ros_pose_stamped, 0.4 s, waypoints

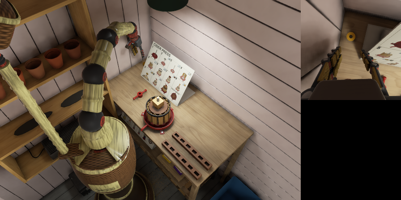R 780 -268 163, 15 -13 -98, -66 -75 0, 58. Base. Camera -670 -285 1442, 61 -2 -79, -9 -99 -5
pose: {position: {x: 0.7798, y: -0.2682, z: 0.1626}, orientation: {x: 0.931, y: -0.350, z: 0.093, w: 0.036}}
gripper: {position: 0.0578}
base: {forward: 0.0000, left: 0.0000, turn_left: 0.000}

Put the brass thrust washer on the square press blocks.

pose: {position: {x: 0.8225, y: -0.3125, z: 0.0421}, orientation: {x: 0.931, y: -0.350, z: 0.093, w: 0.035}}
base: {forward: 0.0002, left: 0.0000, turn_left: 0.000}
